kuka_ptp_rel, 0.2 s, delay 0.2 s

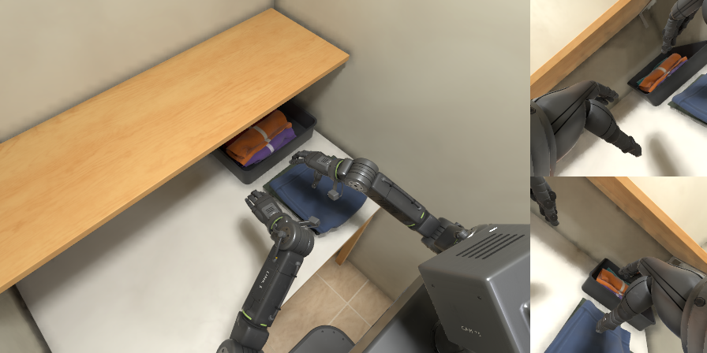R joints 5 32 -7 122 22 -60 21, 528 -235 235, 37 12 -92, 92 7 38, 81, tips 12 -10 103, 18 89 104, 3 90 106, -11 90 102, -24 88 86. L joints 33 9 -58 110 -11 -80 57, 507 -66 237, 36 -15 -92, -92 11 -37, 81, tips 13 11 103, 18 -89 104, 3 -90 105, -10 -90 102, -24 -88 86. Torso joints 842. Base. Camera 182 246 1078, 41 -38 -83, -65 -76 3

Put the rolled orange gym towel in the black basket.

R: PTP_REL {A1 -0.14, A2 0.06, A3 0.10, A4 0.15, A5 0.04, A6 0.01, A7 0.02}
L: PTP_REL {A1 -0.15, A2 -0.11, A3 0.06, A4 0.11, A5 -0.17, A6 -0.08, A7 -0.14}
